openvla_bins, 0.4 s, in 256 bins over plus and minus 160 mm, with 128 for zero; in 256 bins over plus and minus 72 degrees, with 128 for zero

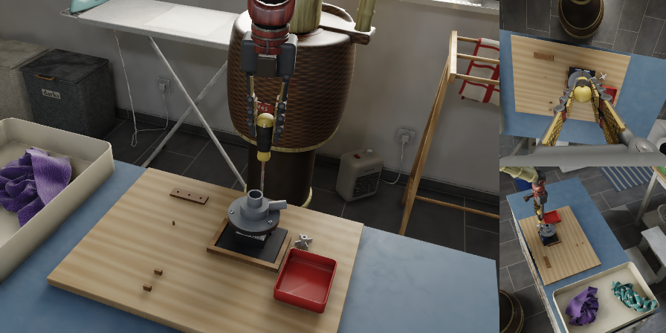R 30 -76 910, -2 78 62, 99 10 -10, 31. Camera 759, 4 -81 -59

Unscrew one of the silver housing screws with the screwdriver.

133 127 130 132 54 75 0
